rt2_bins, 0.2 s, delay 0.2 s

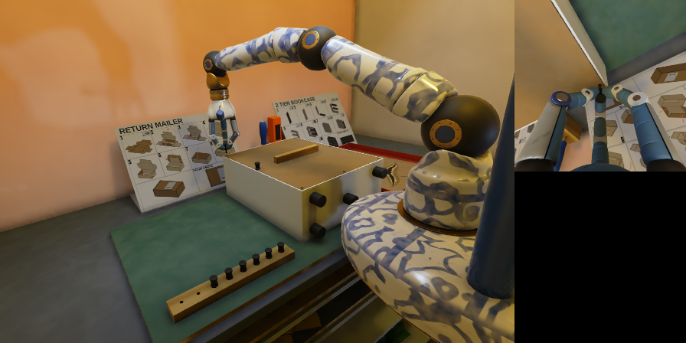R 670 124 189, 0 -1 -100, 88 47 0, 6, tips 0 -11 145, 10 6 146, -9 5 146. Base. Camera -130 567 434, 76 -54 -35, -60 -80 -7

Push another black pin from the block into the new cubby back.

0 127 128 122 128 128 128 215 128 128 128 128 128 128 128 128 128 128 128 128
